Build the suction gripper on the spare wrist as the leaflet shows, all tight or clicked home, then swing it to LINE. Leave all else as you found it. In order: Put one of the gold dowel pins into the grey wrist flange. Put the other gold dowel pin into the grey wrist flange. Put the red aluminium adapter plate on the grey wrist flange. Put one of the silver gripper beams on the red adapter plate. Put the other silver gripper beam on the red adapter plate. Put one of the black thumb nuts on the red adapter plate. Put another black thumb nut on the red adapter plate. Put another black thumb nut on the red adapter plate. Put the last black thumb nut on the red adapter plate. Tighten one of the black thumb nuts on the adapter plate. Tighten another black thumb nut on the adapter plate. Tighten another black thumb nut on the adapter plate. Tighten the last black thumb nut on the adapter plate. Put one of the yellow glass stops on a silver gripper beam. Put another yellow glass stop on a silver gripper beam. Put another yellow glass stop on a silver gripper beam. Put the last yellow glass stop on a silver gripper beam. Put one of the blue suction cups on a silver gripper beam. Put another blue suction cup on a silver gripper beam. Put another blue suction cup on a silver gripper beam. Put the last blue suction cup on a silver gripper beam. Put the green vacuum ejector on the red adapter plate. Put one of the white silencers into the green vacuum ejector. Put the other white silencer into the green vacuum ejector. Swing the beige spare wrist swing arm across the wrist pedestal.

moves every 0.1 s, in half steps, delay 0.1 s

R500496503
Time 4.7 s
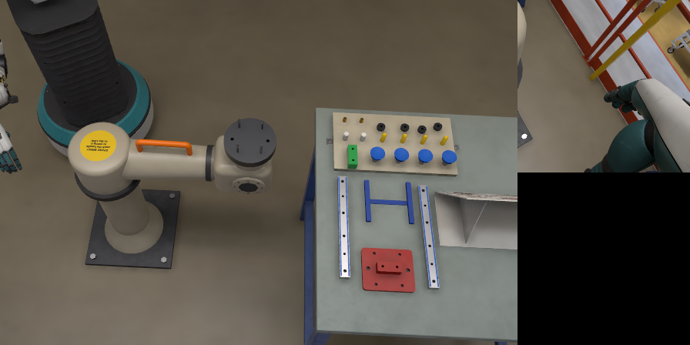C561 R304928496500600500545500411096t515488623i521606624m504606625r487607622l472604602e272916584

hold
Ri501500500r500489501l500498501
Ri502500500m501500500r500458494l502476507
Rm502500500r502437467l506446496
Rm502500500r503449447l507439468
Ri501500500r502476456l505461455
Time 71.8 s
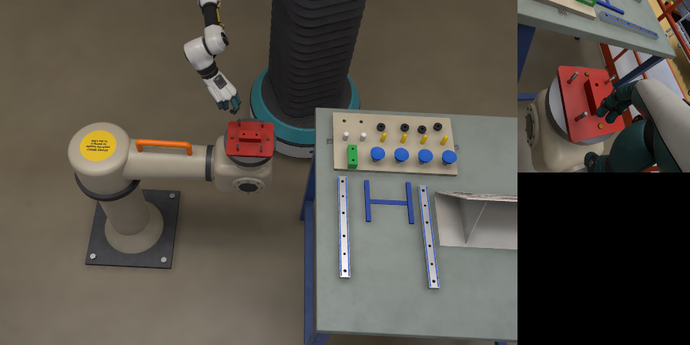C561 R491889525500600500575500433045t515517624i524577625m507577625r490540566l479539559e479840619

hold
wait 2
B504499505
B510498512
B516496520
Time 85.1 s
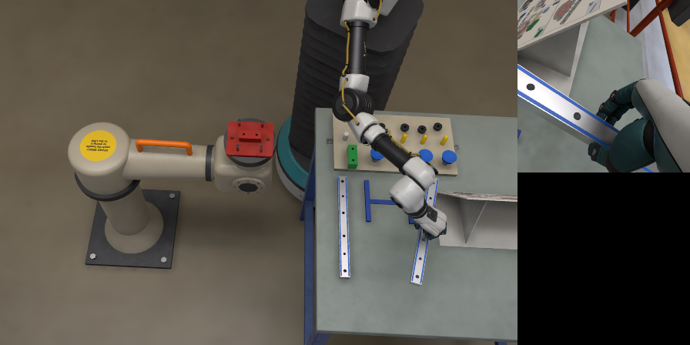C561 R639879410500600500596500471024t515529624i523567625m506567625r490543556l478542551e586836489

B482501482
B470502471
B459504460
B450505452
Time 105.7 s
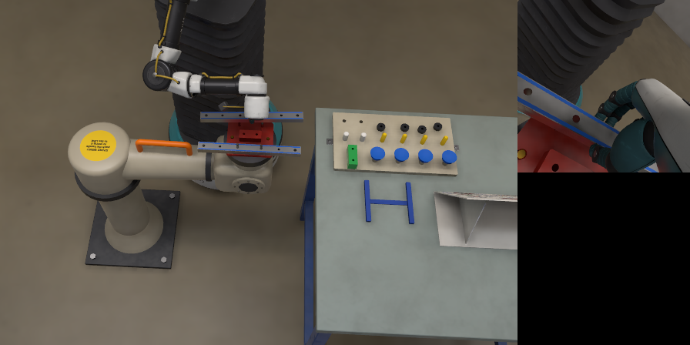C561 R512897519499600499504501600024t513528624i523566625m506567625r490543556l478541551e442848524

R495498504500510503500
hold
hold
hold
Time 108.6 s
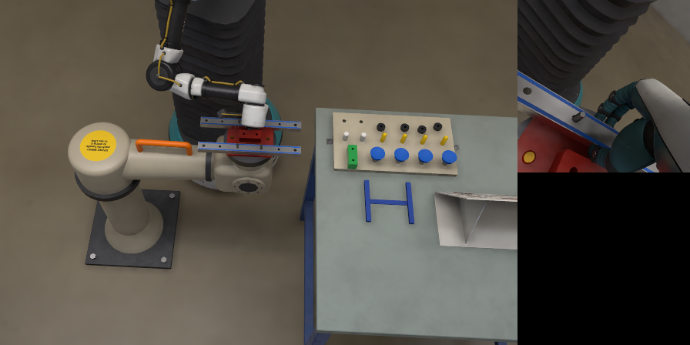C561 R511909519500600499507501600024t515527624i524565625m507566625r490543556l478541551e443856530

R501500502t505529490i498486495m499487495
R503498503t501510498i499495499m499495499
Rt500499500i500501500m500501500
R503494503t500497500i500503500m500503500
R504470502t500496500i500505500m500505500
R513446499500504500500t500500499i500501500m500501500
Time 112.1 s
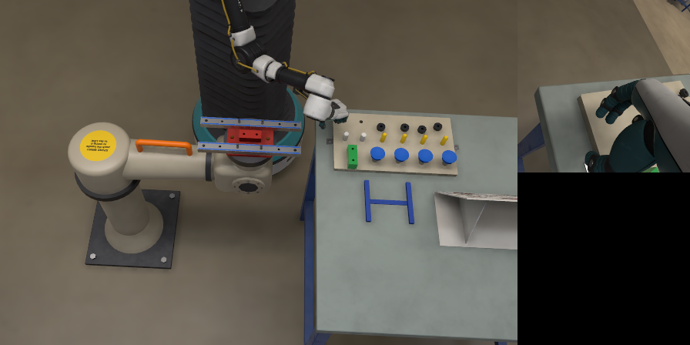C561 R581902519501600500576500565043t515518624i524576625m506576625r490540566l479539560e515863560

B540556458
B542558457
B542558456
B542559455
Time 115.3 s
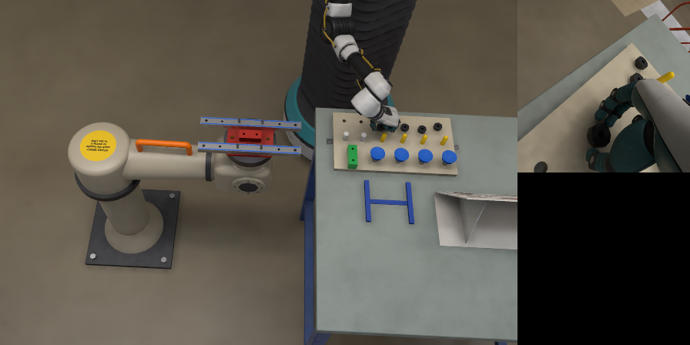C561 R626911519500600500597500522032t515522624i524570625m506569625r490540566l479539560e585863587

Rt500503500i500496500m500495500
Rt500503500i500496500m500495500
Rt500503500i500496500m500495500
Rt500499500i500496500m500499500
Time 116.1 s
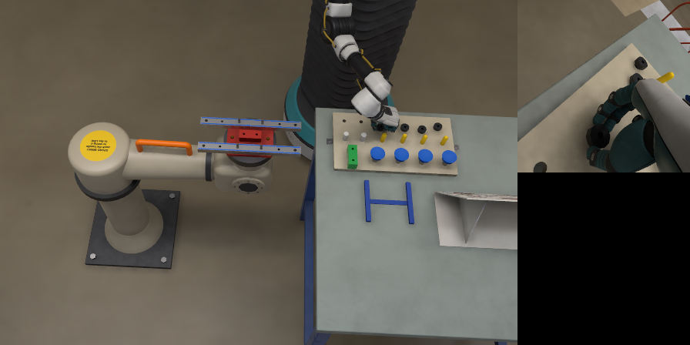C561 R626910519500600500597500522023t515526624i524565625m506563625r490540565l479539559e584863587

R459440496498536501500t501515496i499493498m500492497r500500497l501500497
R433448490498558501500i499492498r500500497
R412464487500576500500t501515496i499491498m499491497l500500498
R403476484500584497500t501516496r500500497l500500498
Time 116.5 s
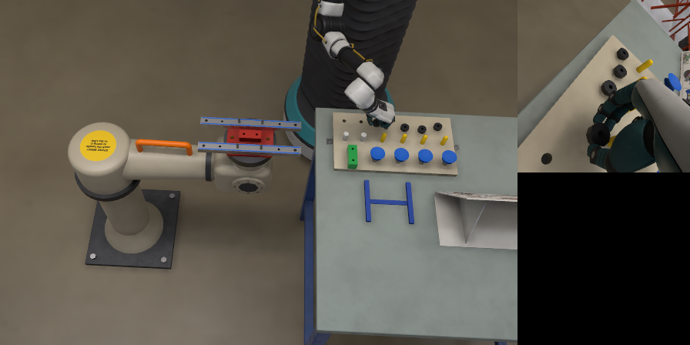C561 R616901517499600500600501493022t515527624i524565625m507563625r490540561l479539555e567864592

R403484484499584498500l500500498
R403488484500586500500r500501497l500501498
R406490484500584500500
R402490482500586500500
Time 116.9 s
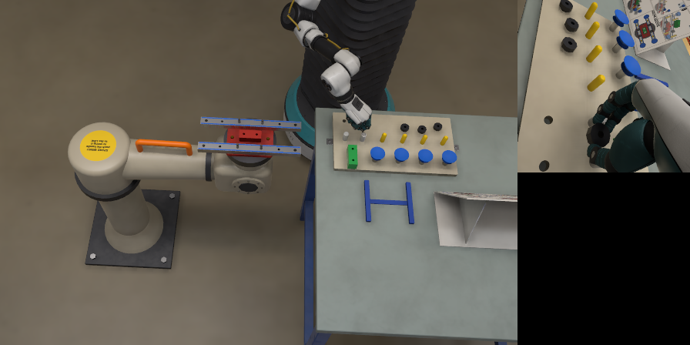C561 R596898513500600500579500439022t515527624i524564625m505562625r490541558l479540553e545860601

R396490482498586501500r499501499l500501499
R389490480498586501500
R385490478500584500500
R378490476500584500500t500516496r500501499l500501499
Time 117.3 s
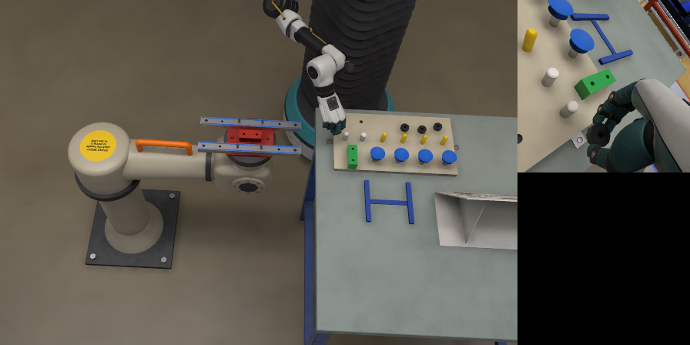C561 R575897509500600500532500405022t515527624i524564625m505562625r490541557l478541552e532852606

R374488475500582500500
R373488476498576501500
R373488476498568501500
R374488477501562502500
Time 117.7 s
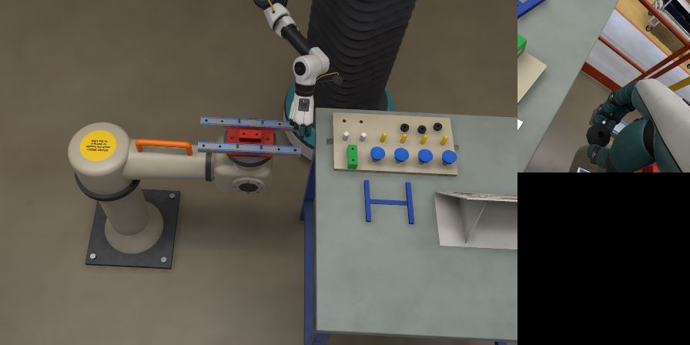C561 R550895504500600500479500402022t515527624i524564625m505562625r490542556l478542551e525843604

R370488476501558502500
R371488477501554502500
R374488477498548501500
R381488479498546501500
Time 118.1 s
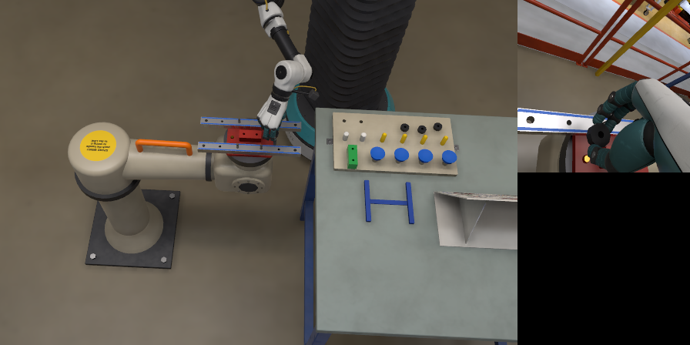C561 R524893499500600500444500417022t515527624i524564625m505562625r490542556l478542551e525839600

R391496481498542501500
R405506485501538502500
R434514489501526502500
R472518495
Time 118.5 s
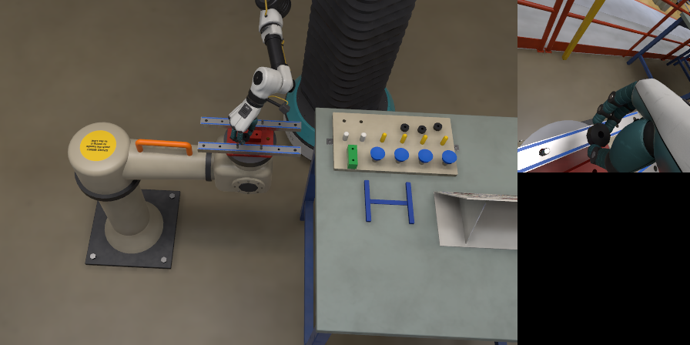C561 R502893494500600500423500436022t515527624i524564625m505562625r490542556l478542551e533841591

R496514501
hold
hold
hold
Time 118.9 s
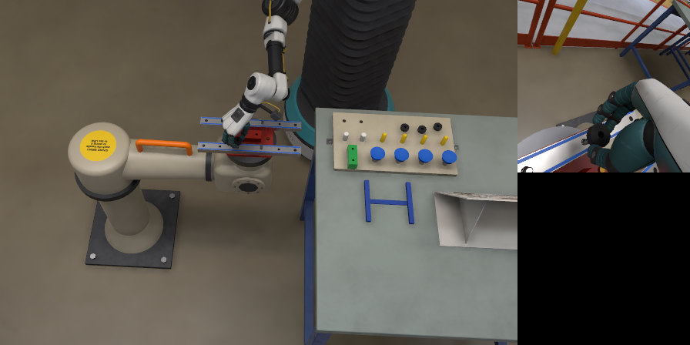C561 R500896494500600500422500438022t515527624i524564625m505562625r490542556l478542551e535843590

hold
R502504506499502498500
R501510507496502495500
R501514507
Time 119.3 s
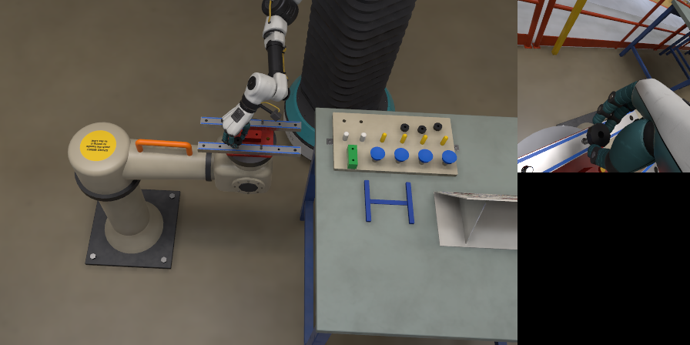C561 R500898494501600499421500439022t515527624i524564625m505562625r490542556l478542551e535843591

R501512504
R504508505
hold
Rt501514497i498493498m501493498r500501499
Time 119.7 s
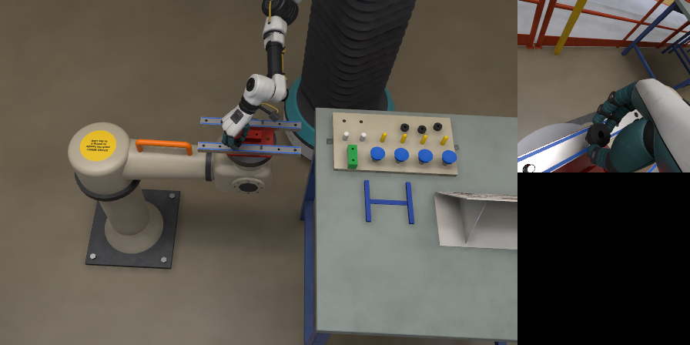C561 R500900495502600498421500439021t515527624i524564625m505562625r490542556l478542551e535844591

Rt501511497i498494498m501495498
hold
R503500503t501512497m500494498
R503506503i499493498
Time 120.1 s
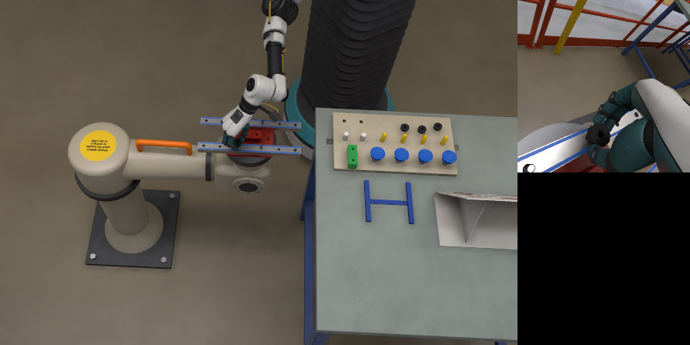C561 R500900495502600498421500439022t515527624i523565625m507563626r490543555l478542551e536844591

R503510503t501513497i499492498m500493498
R503510503
R503508503t501514497m499492497
Rt501516496i499491498
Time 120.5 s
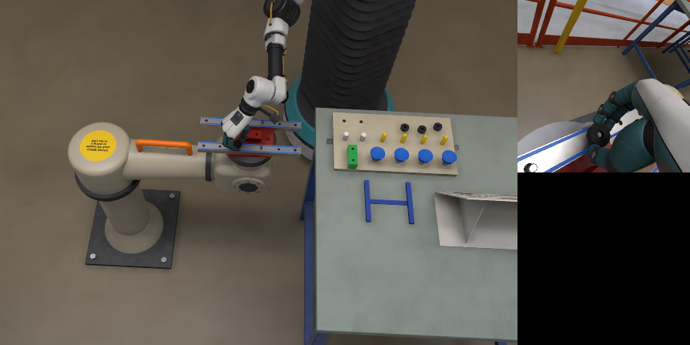C561 R500903495502600498421500439022t514527624i524565625m507563626r490543555l478542551e537845591

Ri499491497m499491496
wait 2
Rt501508498i499496499m500496499
R504496505t500501500i500500501m500500501
Rt500498500i500502500m500502500
Rt500496500i500504500m500504500
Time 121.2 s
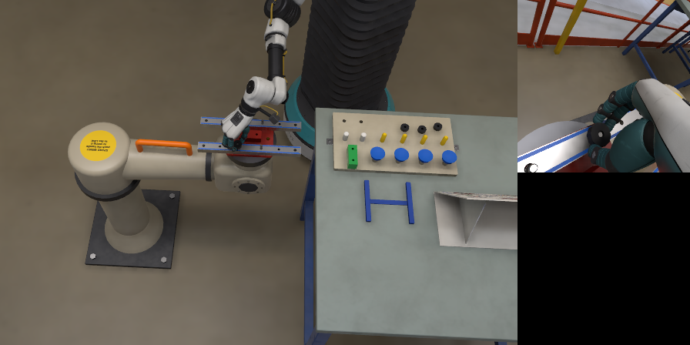C561 R500903495502600498421500438024t514526624i524566626m506564626r490543555l478542551e537845591

Rt500493500i500506499m500508499r500499502l500499501
Rt501496500i500506500m500508499r500498506l501497503
Ri500503500m500505499r500499504l500499504
Rt501501500m500501500r500497504l500499503
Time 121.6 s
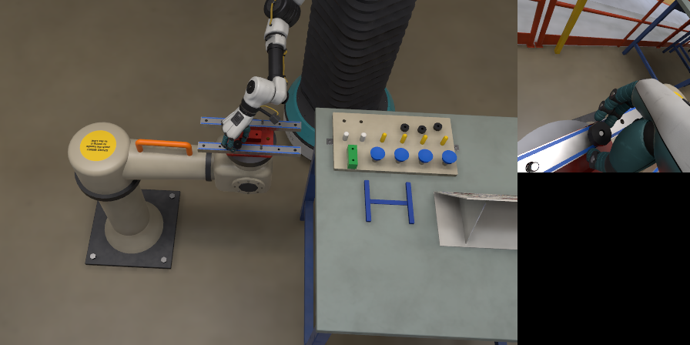C561 R500903495502600498421500439036t514521624i524572625m506572625r490541559l478540553e537845591

Rr500499505l500499505
hold
R503482503m500499500l501500504
R504464502r500500502l501500502
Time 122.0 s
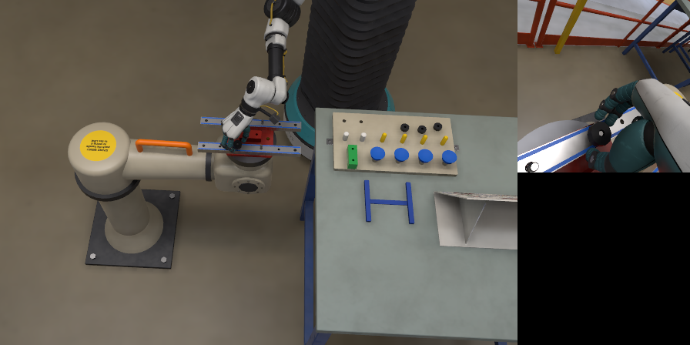C561 R500903495502600498421500439035t515522624i524572625m506573625r490540564l478539558e537845591

R521456506500492500500
R553466512500478500500r500500501
R584480517500466500500t500499500m500501500
R608490520500456500500
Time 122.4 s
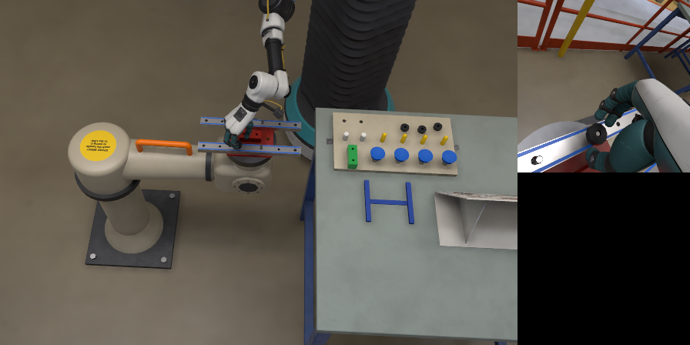C561 R507897496501600498427500431035t515522624i524572625m506572625r490540566l479539560e529841597

R622494521502450499500i500501500
R628496521502448499500
R630498521502446499500t500499500
R632500523500446500500
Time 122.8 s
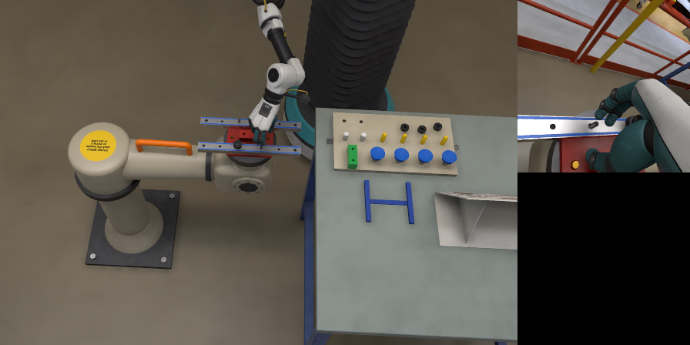C561 R530896500502600499454500411037t515521624i524573625m506573625r490540566l479539560e524840603

R633500522500446500500m500501500
R633498522502446499500
R632498520502446499500t500499500i500501500
R633498522500446500500
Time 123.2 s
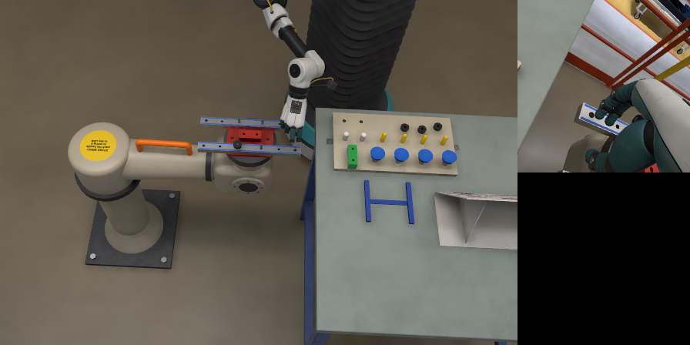C561 R556896504501600500490500401038t515520624i524573625m506574625r490540566l479539560e530849605

R632498520500446500500m500501500
R633498522500446500500
R630498521500446500500t500499500i500501500
R630500521500446500500
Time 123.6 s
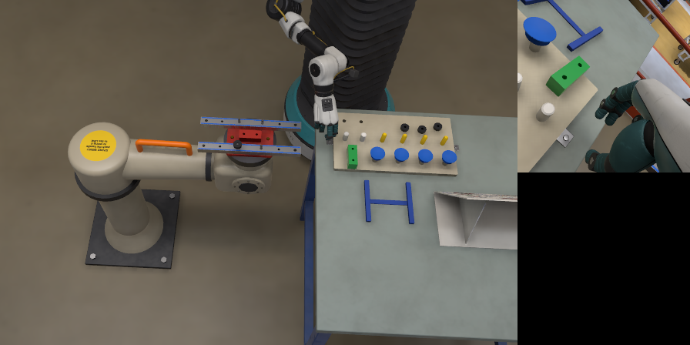C561 R582897508501600501526500404040t515520624i524574625m506575625r490540566l479539560e546862604

R630500521500446500500m500501500
R630500521500448500500
R632498523500446500500t500499500
R630498521500446500500
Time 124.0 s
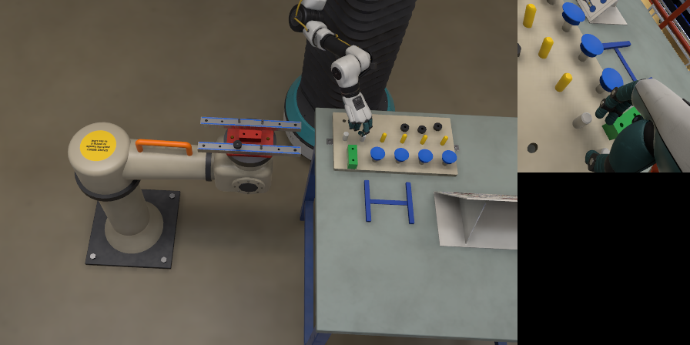C561 R608897512500600501559500420041t515519624i524575625m506575625r490540566l479539560e568870602

R628498521500448500500i500501500
R623500522500450500500
R615508522499452498500t501499500m500501500
R601516518499458498500
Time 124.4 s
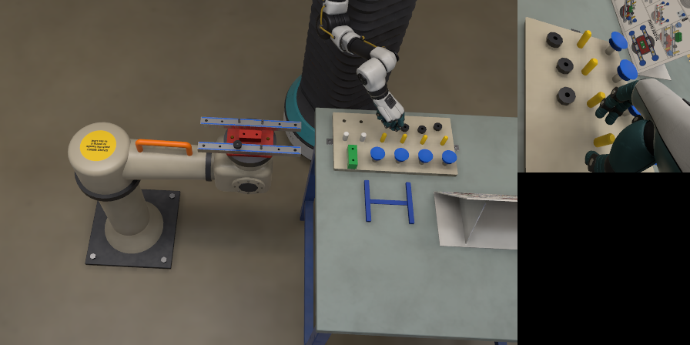C561 R634898517500600501584501446042t515518624i524576625m506576625r490540566l479539560e591871599

R577520515500468500500
R543518510498482501500
R515512505
hold
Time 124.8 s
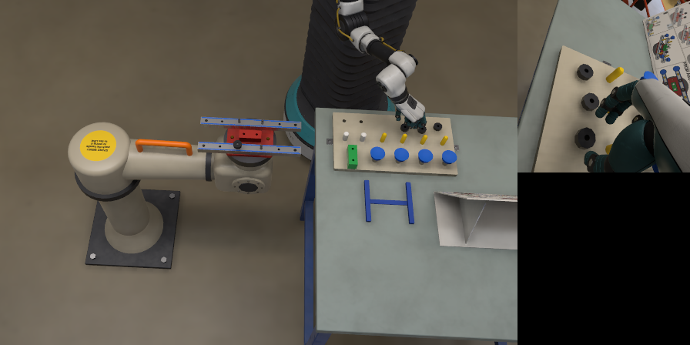C561 R647902519499600500593501463043t515518624i524576625m506576625r490540566l479539560e600870599

hold
hold
hold
R500510503
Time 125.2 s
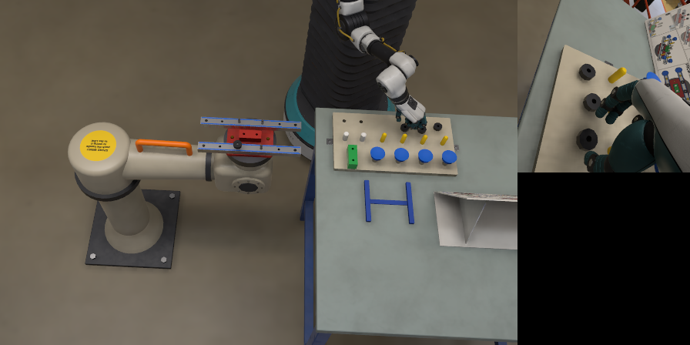C561 R647902519500600500593500463043t515518624i524576625m506576625r490540566l479539560e600870599

R500524503
R500534503
R500534503t500505500i499495500m500495500
R500524503
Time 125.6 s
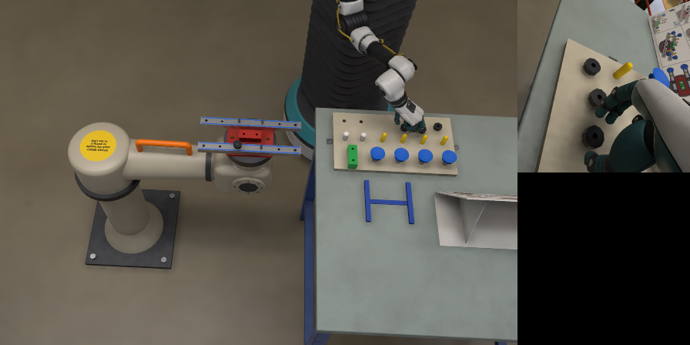C561 R646909519500600500593500463042t515518624i524575625m506576625r490540566l479539560e599871600

R500512503i500495500m500495500
R500502503t500504500i500495500m500495500
Ri500495500m500495500
Rt500503500i500495500m500495500
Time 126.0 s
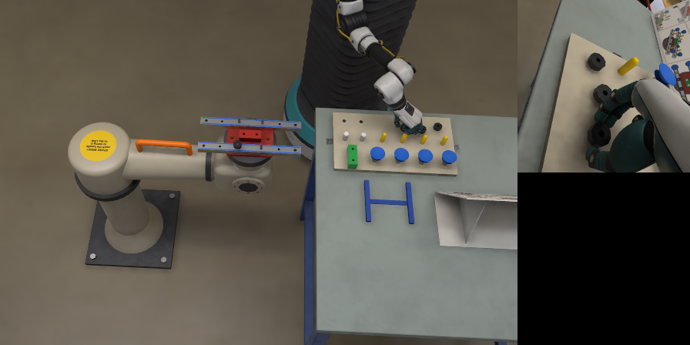C561 R646911519500600500593500463029t516524624i524568625m506568625r490540566l479539560e599871600

R501496502t499504500i500495500m500495500
Ri500495500m500495500
Rt500499500i500494500m500499500
Rt501506499i500497499m500497499
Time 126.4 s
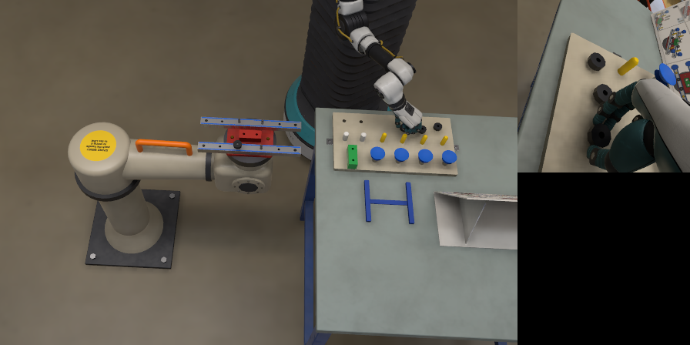C561 R646911519500600500593500463025t515524625i524563626m506565626r490540566l479539560e599871600

Rt502513497i499496498m500495497r500500497l500500498
Rt502520495i499494498m500492497l501500497
R494482502502504499500t501515496i499494498m500494497r500500497
R481454503500512500500t501515496i499492498m500492497r500500497l501501497
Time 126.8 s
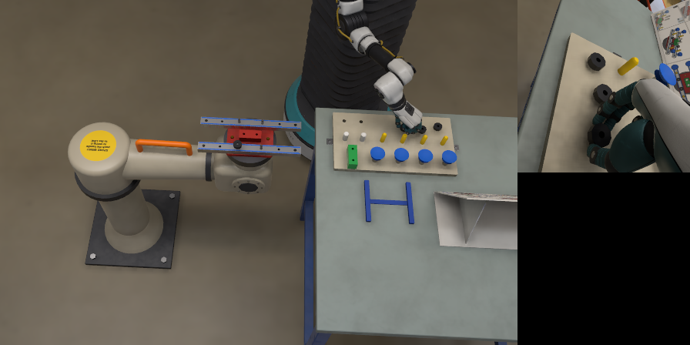C561 R646910519500600500592500462022t515527624i524564626m506564625r490540563l479539557e599871600

R453438504500528500500t501515496r500500497
R422446505500548500500r500500497l500500498
R392466504500564500500t501517495i498491497m499491497r500500497l500500498
R375478503500574500500l500500498
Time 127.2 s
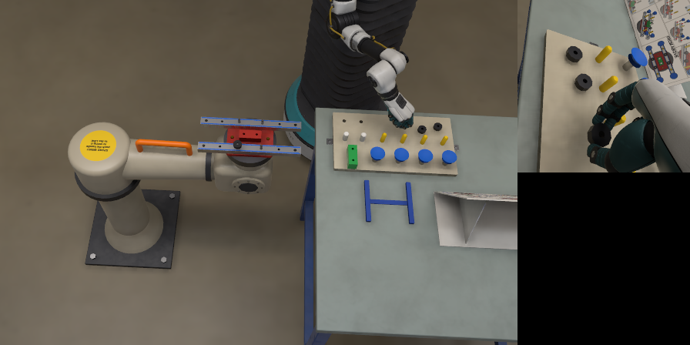C561 R632900519500600500577500437022t515527624i524563626m506564625r490540560l479539554e587874605

R368486504500580500500r500501497l500501498
R365488504500582500500l500501498
R365490504500584500500
R367488502501584502500
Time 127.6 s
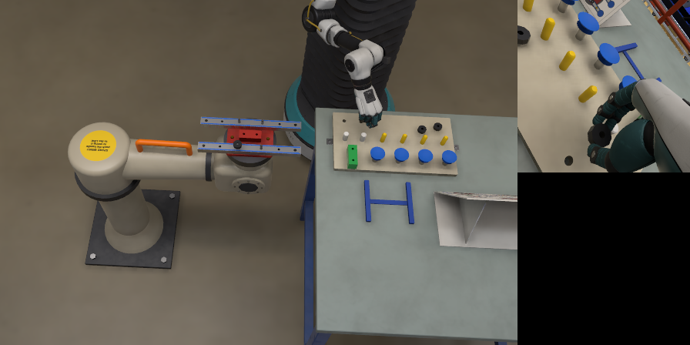C561 R605898519501600500532500405022t515527624i524563625m505564625r491541557l479541552e566874612

R364490502501584502500r499501499l500501499
R364490502501584502500
R364490502500584503500
R364490502500584503500r500502500
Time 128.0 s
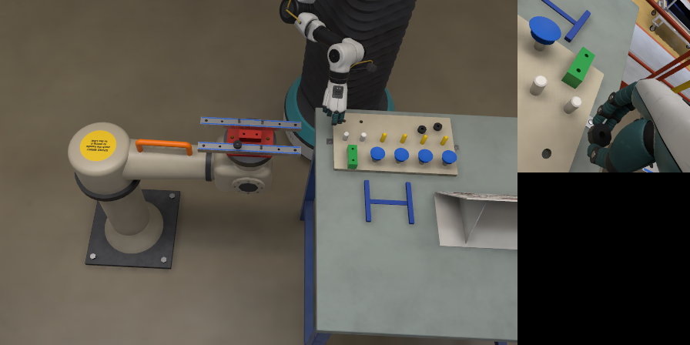C561 R578897519501600500476500403022t515527624i524563625m505564625r490541556l478542551e547867614

R364490502501584502500
R364492502501584502500
R362490501501584502500
R361490502501584502500
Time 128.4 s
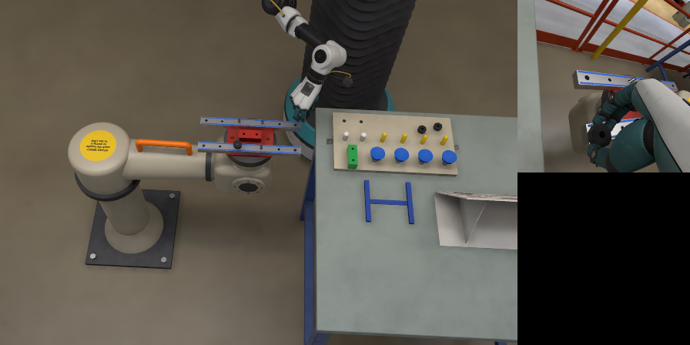C561 R550895520501600500427500431022t515527624i524563625m505564625r490543556l478542551e532854610

R361488502501586502500
R364488502501586502500
R369488503501582502500
R372490503501578502500
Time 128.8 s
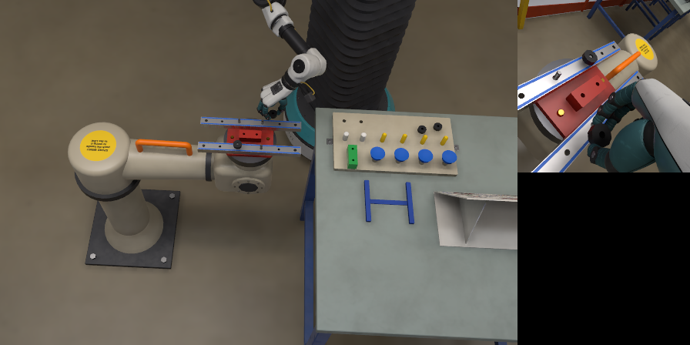C561 R523894520501600500402501482022t515527624i524563625m505564625r490543556l478542551e526842603

R381496503501574502500
R394506503500566500500
R427514505500546500500
R467516505501522502500
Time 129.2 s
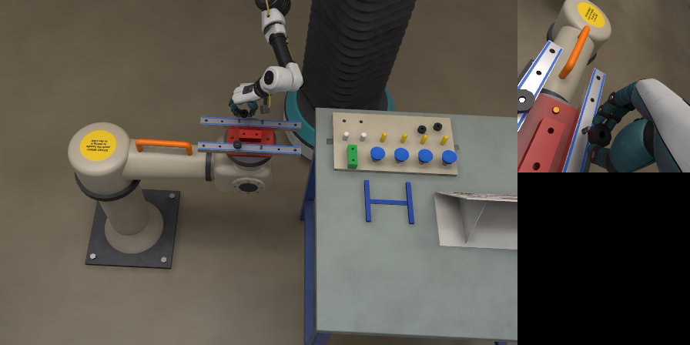C561 R502895520501600500404501526022t515527624i524563625m505564625r490543556l478542551e531842595

R495512504
hold
hold
hold
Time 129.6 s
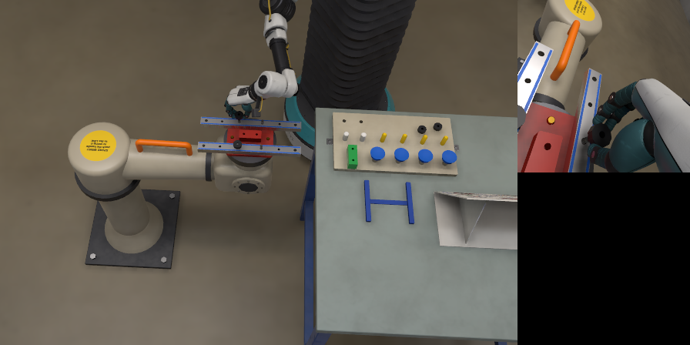C561 R501897520500600500404500529022t515527624i524563625m505564625r490543556l478542551e533844594

hold
R503502500501500502500
R503508500503500500500
R504514499503500500500
R503512500
